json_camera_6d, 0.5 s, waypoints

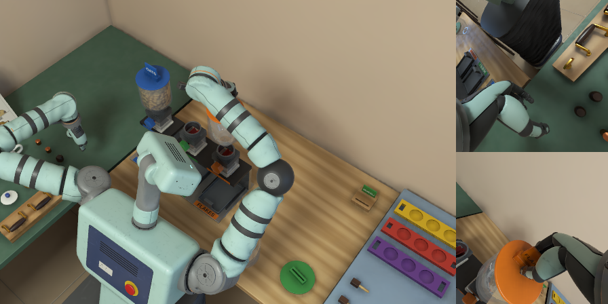R -9 -133 1393, 2 59 81, 60 -66 46, 13, tips 13 26 104, 17 51 105, 4 52 105. L -535 -34 1717, -39 21 90, -66 -74 -12, 31, tips 13 -9 104, 12 -69 105, 5 -37 62. Base. Camera 1478, -1 -60 -80
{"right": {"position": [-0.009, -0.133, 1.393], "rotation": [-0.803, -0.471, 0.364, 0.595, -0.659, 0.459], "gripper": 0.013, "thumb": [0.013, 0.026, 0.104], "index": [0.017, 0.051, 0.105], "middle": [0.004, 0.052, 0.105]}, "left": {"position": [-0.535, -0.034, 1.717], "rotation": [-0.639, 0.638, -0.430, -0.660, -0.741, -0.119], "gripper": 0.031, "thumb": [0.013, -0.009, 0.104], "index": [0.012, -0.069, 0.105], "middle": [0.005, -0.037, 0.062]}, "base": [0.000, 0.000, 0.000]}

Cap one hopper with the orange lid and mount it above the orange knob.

{"right": {"position": [-0.011, -0.113, 1.415], "rotation": [-0.802, -0.472, 0.365, 0.596, -0.654, 0.465], "gripper": 0.000, "thumb": [0.013, 0.043, 0.098], "index": [0.017, 0.040, 0.101], "middle": [0.004, 0.045, 0.102]}, "left": {"position": [-0.534, -0.034, 1.718], "rotation": [-0.644, 0.639, -0.421, -0.659, -0.743, -0.121], "gripper": 0.031, "thumb": [0.013, -0.009, 0.105], "index": [0.012, -0.069, 0.105], "middle": [0.005, -0.037, 0.062]}, "base": [0.000, 0.000, 0.000]}
